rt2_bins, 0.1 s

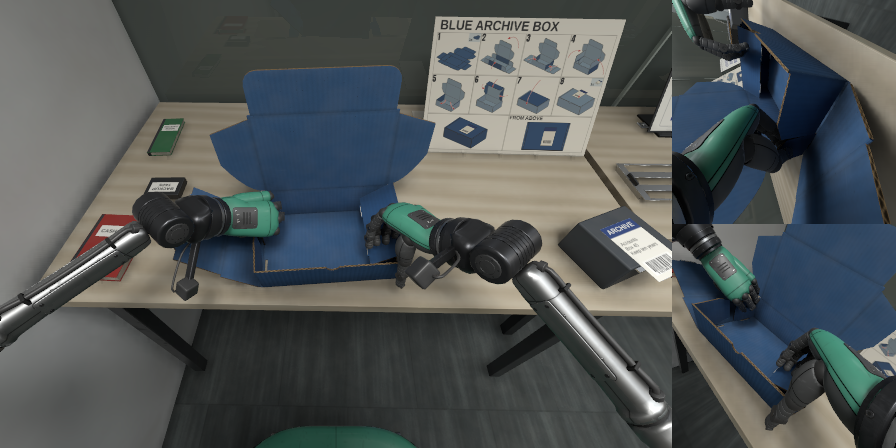R 433 -70 841, 11 33 -94, 86 44 26, 66, tips 7 -22 118, 21 59 125, 4 59 125, -12 54 121, -27 56 109. L 517 141 813, 68 10 -72, -5 100 9, 0, tips 14 -37 123, 21 -49 125, 4 -49 123, -12 -49 120, -28 -49 110. Base. Head 0 45. Camera 130 0 1293, 62 0 -79, 0 -100 0

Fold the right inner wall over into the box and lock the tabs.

0 131 128 129 129 133 140 81 128 128 128 128 128 128 128 128 128 128 128 128 128 128 128 128 128 128 128 128 128 255 128 128 128 128 128 128 128 128 128 128 128 128 128 128 128 128 128 128 128 128
